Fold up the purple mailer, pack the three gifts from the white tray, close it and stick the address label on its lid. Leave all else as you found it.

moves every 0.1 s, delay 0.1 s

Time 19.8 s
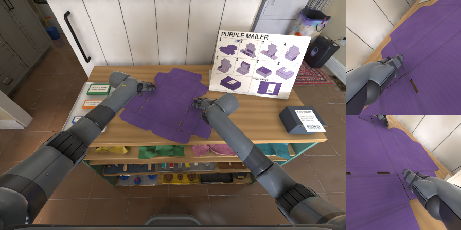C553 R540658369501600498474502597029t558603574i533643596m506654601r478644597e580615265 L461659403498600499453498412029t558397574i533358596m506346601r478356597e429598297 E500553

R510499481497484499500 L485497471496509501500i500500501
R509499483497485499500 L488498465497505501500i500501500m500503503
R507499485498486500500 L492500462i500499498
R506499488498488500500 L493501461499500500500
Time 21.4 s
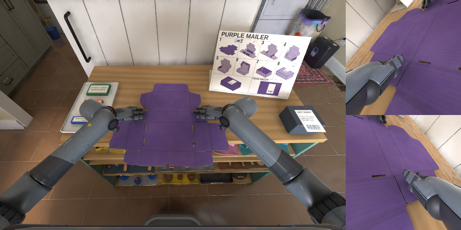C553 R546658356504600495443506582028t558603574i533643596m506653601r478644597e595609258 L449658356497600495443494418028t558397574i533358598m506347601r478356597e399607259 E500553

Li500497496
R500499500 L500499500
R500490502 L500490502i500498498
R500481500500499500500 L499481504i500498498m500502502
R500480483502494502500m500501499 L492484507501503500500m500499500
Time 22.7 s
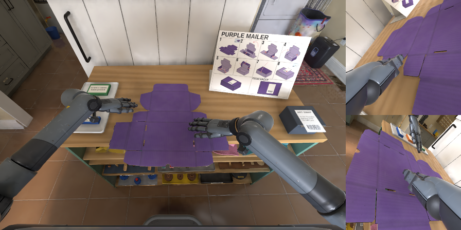C553 R540650331495600504415493553028t558603574i533643596m506652602r478644597e607602241 L437652366501600499428501430026t558397574i533356596m506352608r478356597e394599265 E500553

R487513484501484504500 L488501516503509498500
R489513489500487504500 L490502517503509497500
R491512494500491503500 L491503518503508497500
R495515497500495501500 L491505518504508498500
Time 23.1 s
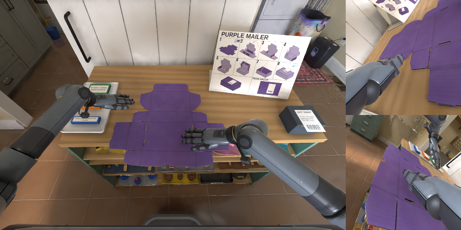C553 R534655324488599504406487531028t558603574i533643596m506652602r478644597e608601241 L432652373505600504420506441027t558397574i533356596m506351606r478356597e395597272 E500553

R499518499 L492507517504508498500
R500516500503500500500 L493509516504508497500
R500513501507500501500 L493510516504507498500
R500511501511500501500 L495511516504507498500
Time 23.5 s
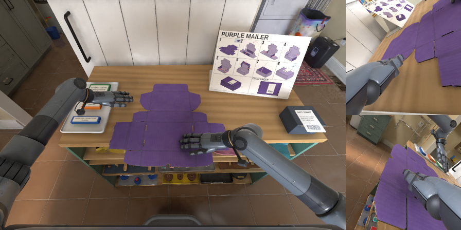C553 R533662324487599506405486527028t558603574i533643596m506653602r478644597e606603241 L428655381510599508413513452027t558397574i533356596m506350606r478356597e400596280 E500553

R500509502516500500500 L496511516504507498500
R500509503517500499500 L496509513503505498500
R500508503515500499500i500498502 L500507509502504499500
R500506502509500499500m500498503 L516504505501504500500
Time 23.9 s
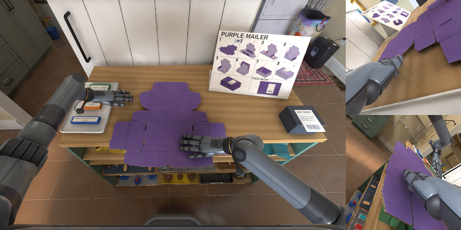C553 R532665326485595526405479523030t558603574i534645594m506654599r478644597e605604235 L427659388515598513410519461027t558397574i533356596m506350606r478356597e408593292 E500553

R500503501503500498500m500497503 L533502504501504500500
Ri500498503m500497504 L541501503500504500500
Ri500497503 L542501503500504500500
R501503500m500497504 L542501504500504500500
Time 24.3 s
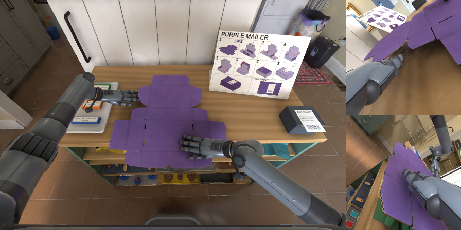C553 R532666326485593535405477521029t558603574i534644595m506654600r478644597e605604232 L439661389516598513407519468027t558397574i533356596m506350606r478356597e413594294 E500553

R501502500498501498500m500498503 L541501503500505500500
R501500499493501498500i500498502m500498502 L533500502500504500500i500500499
R501497498487500498500i500498503 L523500502500502500500i500499498
R501495497484500498500i500501500m500497503 L512500501500501500500
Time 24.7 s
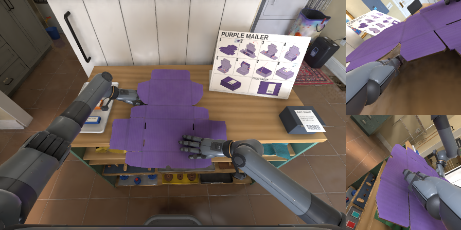C553 R532666326485594531405477522028t558603574i533642597m506655599r478645596e605604233 L456661390517598512405519474027t558397574i533356596m506350606r478356597e419595296 E500553

R501493497485500498500i500501499m500496504r500499501 Li500498498
R500487498489500498500i500501498m500495505 L500500500
R501482501492500498500r500498502e502498509
R503483512494500498500i500501499m500501500r500499501 Li500499498
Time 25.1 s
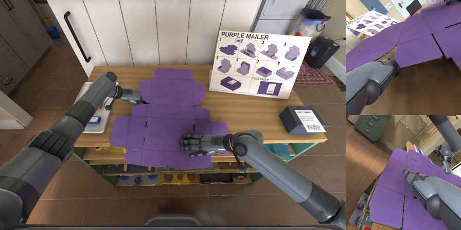C553 R533662324486598512405483526027t558603574i533642597m506651603r478645596e607603239 L459661390517598511405519474027t558397574i533356596m506350606r478356597e421595296 E500553

R506488523495499498500m500503498 Li500500499
R507491529496498498500m500502497 Li500501501
R506494528496498498500m500501498
R504504516m500500499
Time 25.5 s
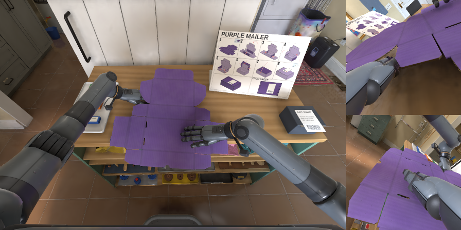C553 R535656332488599505404488525028t558603574i533643596m506653602r478644598e606602249 L459661390517598511405519474027t558397574i533356595m506350606r478356597e421595296 E500553

R501514504m500499500 Li500501501
R501518500m500502497
R501519499500500499500m500502497
R500520499
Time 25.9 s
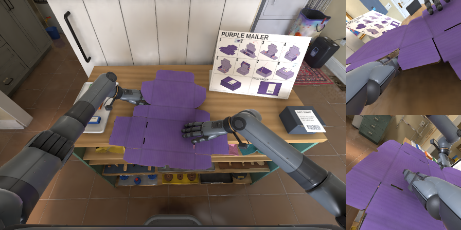C553 R536660337488599503404488524028t558603574i533643596m506653602r478644597e605603253 L459661390516598511405519474026t558397574i533358597m506350606r478356597e421595297 E500553

R500519498m500497503r500499501
R499515498m500496504
Rm500495504 L499499501
Ri500498503r500498503 Li500499499
